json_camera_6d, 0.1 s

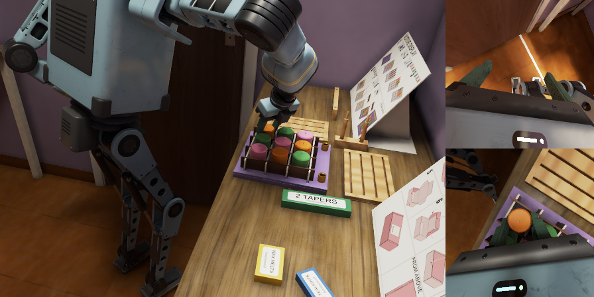R 134 -60 1140, -21 58 79, 88 -25 41, 46. L -363 -93 1587, 45 57 69, 57 41 -71, 110. Base. Camera 1447, 3 -83 -55
{"right": {"position": [0.134, -0.060, 1.140], "rotation": [-0.435, -0.776, 0.457, 0.876, -0.247, 0.415], "gripper": 0.046}, "left": {"position": [-0.363, -0.093, 1.587], "rotation": [0.687, -0.713, 0.140, 0.568, 0.408, -0.715], "gripper": 0.110}, "base": [0.000, 0.000, 0.000]}

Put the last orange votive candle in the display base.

{"right": {"position": [0.134, -0.060, 1.140], "rotation": [-0.435, -0.776, 0.457, 0.876, -0.248, 0.414], "gripper": 0.058}, "left": {"position": [-0.363, -0.093, 1.587], "rotation": [0.687, -0.713, 0.140, 0.568, 0.408, -0.715], "gripper": 0.110}, "base": [0.000, 0.000, 0.000]}
